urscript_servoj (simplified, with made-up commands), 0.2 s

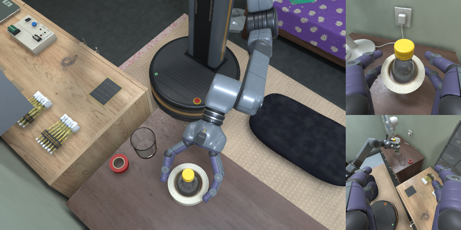R joints 47 35 -15 111 -97 89 -99, 580 -41 449, 35 73 -58, 87 -49 -9, 151, tips 22 -87 176, 22 87 176, -22 87 176, -22 -87 176. L joints 11 28 22 90 -151 51 -98, 777 556 148, 84 21 -50, 25 -97 0, 102, tips 22 61 176, 22 -60 176, -22 -62 176, -22 62 176. Torso joints 684. Camera 938 684 916, -34 -33 -88, -64 77 -4
right: servoj([0.8263, 0.6144, -0.2600, 1.9450, -1.6983, 1.5467, -1.7349])
right: rq_move(0)
right: set_thumb([0.022, -0.087, 0.176])
right: set_index([0.022, 0.087, 0.176])
right: set_middle([-0.022, 0.087, 0.176])
right: set_ring([-0.022, -0.087, 0.176])
left: servoj([0.1941, 0.4870, 0.3826, 1.5728, -2.6330, 0.8927, -1.7032])
left: rq_move(83)
left: set_thumb([0.022, 0.061, 0.176])
left: set_index([0.022, -0.060, 0.176])
left: set_middle([-0.022, -0.062, 0.176])
left: set_ring([-0.022, 0.062, 0.176])
set_torso([0.684])

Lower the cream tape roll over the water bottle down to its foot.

right: servoj([0.8253, 0.6147, -0.2596, 1.9455, -1.6983, 1.5462, -1.7351])
left: servoj([0.1632, 0.4617, 0.3724, 1.5160, -2.6256, 0.7990, -1.7339])
left: set_index([0.022, -0.061, 0.176])
left: set_middle([-0.022, -0.051, 0.176])
left: set_ring([-0.022, 0.051, 0.176])
